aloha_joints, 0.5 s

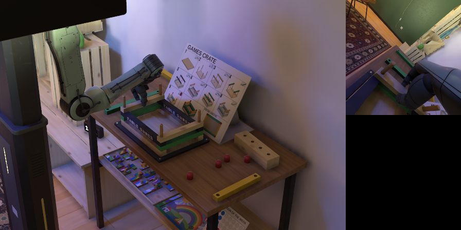R joints 1 -2 109 38 -95 -86, 480 121 96, 18 2 -98, 2 100 2, 9, tips 20 36 149, 21 75 150, 8 54 76, -13 51 67. Torso joints 773. Base. Camera -658 -1615 1289, 51 68 -52, 80 -60 0
[0.015, -0.030, 1.906, 0.667, -1.658, -1.494, 0.08, 0.020, 0.036, 0.149, 0.021, 0.075, 0.150, 0.008, 0.054, 0.076, -0.013, 0.051, 0.067, 0.773, 0.000, 0.000, 0.000]

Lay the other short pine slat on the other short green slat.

[0.015, -0.030, 1.905, 0.668, -1.657, -1.495, 0.19, 0.020, 0.028, 0.149, 0.020, 0.084, 0.150, 0.008, 0.053, 0.080, -0.013, 0.050, 0.072, 0.773, 0.000, 0.000, 0.000]
